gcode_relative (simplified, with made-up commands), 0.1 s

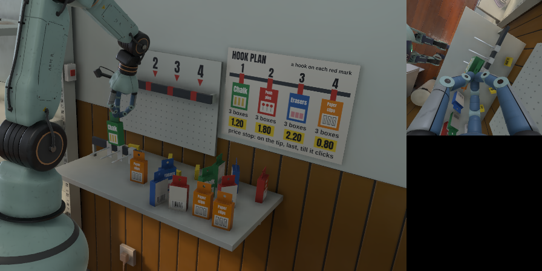R 370 100 231, 0 28 -96, 100 -6 -2, 0, tips 0 -8 147, 5 5 146, -6 5 146. Base. Camera -575 -799 626, 81 48 -34, 53 -85 6

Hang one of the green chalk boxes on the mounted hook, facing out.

G91 G1 X13.1 Y20.2 Z12.4 A0.6 B-0.1 C0.7 S0.0
